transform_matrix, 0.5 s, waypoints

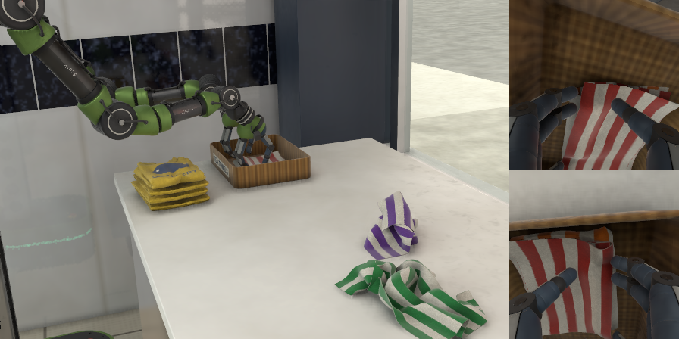R 711 -84 55, 8 5 -100, -100 3 -8, 41, tips 0 -30 145, 12 29 147, -12 28 146. L 714 71 54, 8 -6 -100, 99 13 7, 41, tips 0 30 145, 12 -28 147, -12 -28 147. Base. Camera 85 -1888 644, 31 90 -30, 94 -34 -5
right matrix: -0.025 -0.996 0.082 0.711 -0.998 0.029 0.053 -0.084 -0.055 -0.081 -0.995 0.055; gripper: 0.041; thumb: 0.000 -0.030 0.145; index: 0.012 0.029 0.147; middle: -0.012 0.028 0.146
left matrix: -0.122 0.990 0.077 0.714 0.990 0.126 -0.057 0.071 -0.066 0.069 -0.995 0.054; gripper: 0.041; thumb: 0.000 0.030 0.145; index: 0.012 -0.028 0.147; middle: -0.012 -0.028 0.147
base: 0.000 0.000 0.000

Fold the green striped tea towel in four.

right matrix: -0.027 -0.999 0.040 0.708 -0.998 0.029 0.051 -0.084 -0.052 -0.038 -0.998 0.059; thumb: 0.000 -0.029 0.145
left matrix: -0.124 0.991 0.044 0.712 0.990 0.126 -0.055 0.071 -0.060 0.037 -0.997 0.058; gripper: 0.040; thumb: 0.000 0.029 0.145; index: 0.012 -0.028 0.146; middle: -0.012 -0.029 0.147
